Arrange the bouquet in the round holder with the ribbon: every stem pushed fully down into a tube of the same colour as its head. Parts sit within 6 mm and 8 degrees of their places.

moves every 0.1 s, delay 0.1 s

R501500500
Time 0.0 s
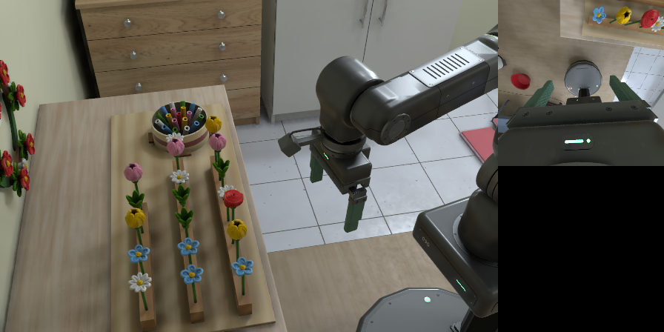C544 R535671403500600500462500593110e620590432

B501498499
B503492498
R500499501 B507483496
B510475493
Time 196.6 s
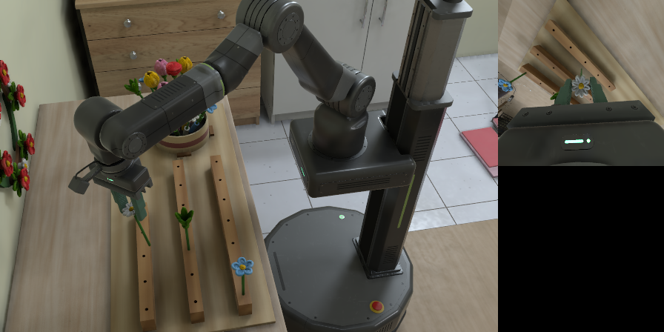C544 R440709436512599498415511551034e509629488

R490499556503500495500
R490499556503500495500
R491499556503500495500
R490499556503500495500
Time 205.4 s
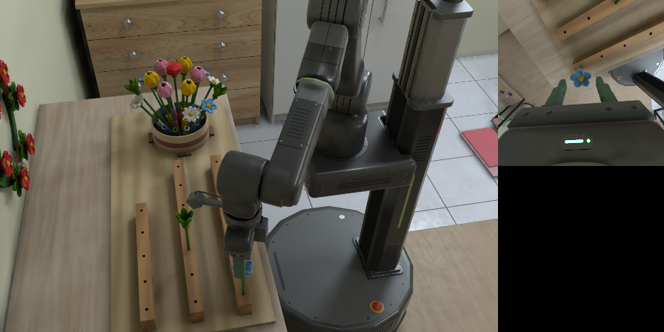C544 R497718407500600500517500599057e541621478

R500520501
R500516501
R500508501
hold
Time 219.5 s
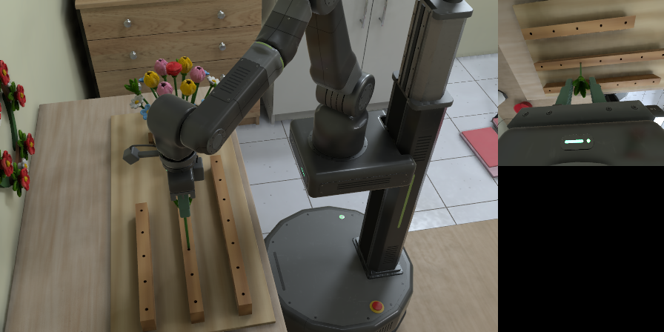C544 R466709437500600501483499599031e530615494

R493490531507500499500
R490493545509500500500
R488496554510500499500
R488499557511500499500
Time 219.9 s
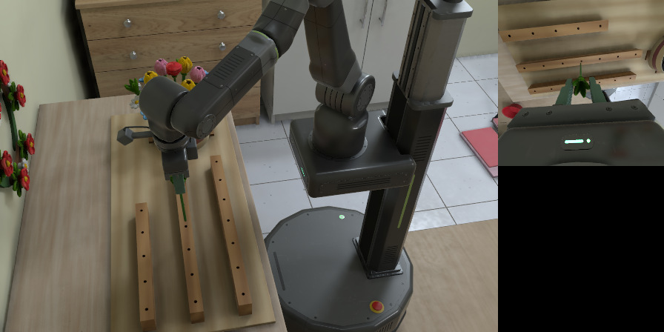C544 R462706454501599514483487598031e529613499

R488500557511500499500
R488500557511500499500
R488499558511500499500
R488499557512499500500
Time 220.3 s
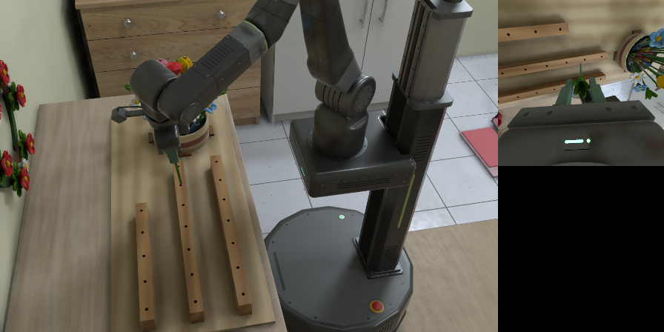C544 R456706478503596529483472594031e526612505

R488498557512499500500
R488497556512500499500
R488496553512500499500
R489496547510500500500
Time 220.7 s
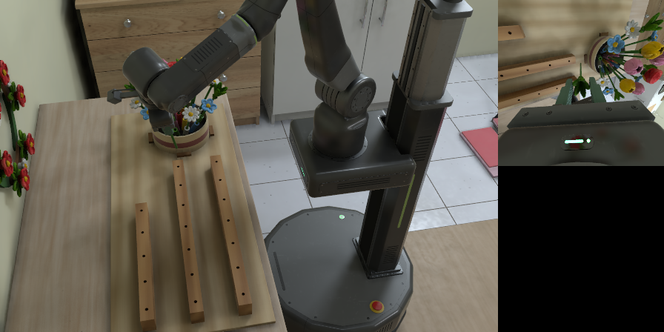C544 R451705502504589545482456588031e523612510

R493500535507500500500
R497504522
R499503510
R501501504
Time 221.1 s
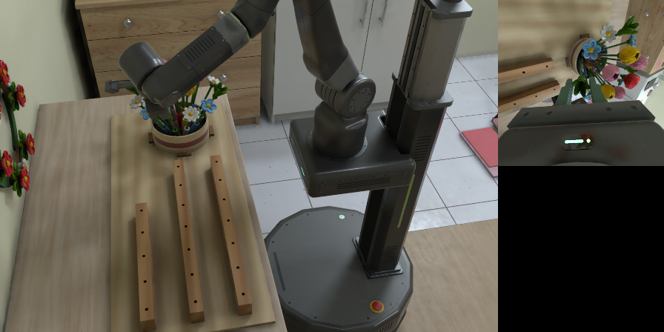C544 R448706512504586550481451585031e521612512

hold
R501499500
hold
hold
hold
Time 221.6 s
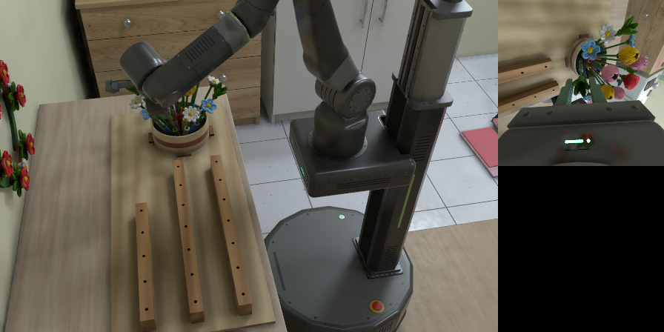C544 R448706512504586550482451585031e522612512

R501500500
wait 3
R501501502
R502503504
R502505505
R501505504
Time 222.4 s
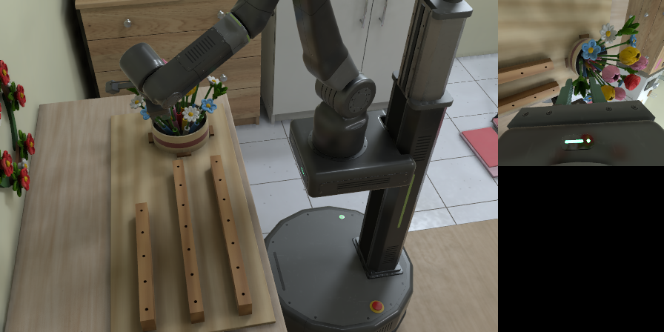C544 R449707513504586550482451585031e521612512

R501507505
R502509506
R502512508
R502514509
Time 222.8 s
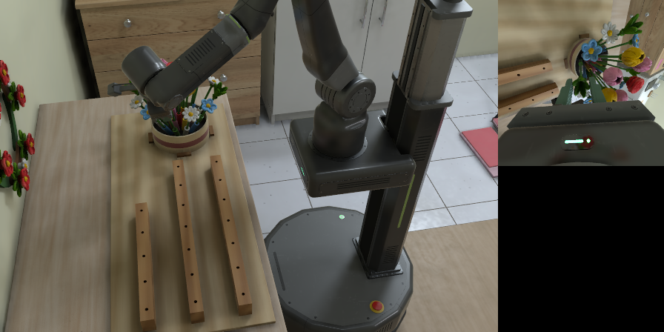C544 R449710515504586550482451585031e520613512

R502515510
R502514509
R501512508
R501509506
